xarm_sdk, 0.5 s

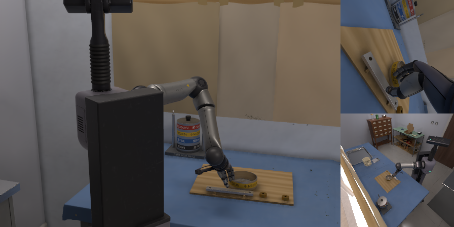R -54 -503 61, -15 -30 -94, 65 -74 14, 30, tips 12 18 105, 18 60 105, 3 60 105, -10 61 102. Base. Camera -1193 630 800, 77 -57 -27, -59 -80 0
arm.set_servo_cartesian([-53.6, -503.1, 61.5, 171.7, 18.0, 38.7])
arm.set_gripper_position(312)
arm.move_thumb(12.5, 18.1, 104.5)
arm.move_index(17.8, 60.2, 105.2)
arm.move_middle(3.2, 60.5, 104.9)
arm.move_ring(-10.3, 61.1, 101.9)
base.move(0.0, 0.0, 0.0)

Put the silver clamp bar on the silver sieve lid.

arm.set_servo_cartesian([-52.4, -502.6, 28.5, 171.7, 18.0, 38.7])
arm.set_gripper_position(315)
arm.move_thumb(12.6, 18.1, 104.5)
arm.move_index(17.9, 59.5, 105.2)
arm.move_middle(3.2, 60.4, 104.9)
arm.move_ring(-10.4, 61.8, 101.9)
base.move(0.2, 0.0, 0.0)
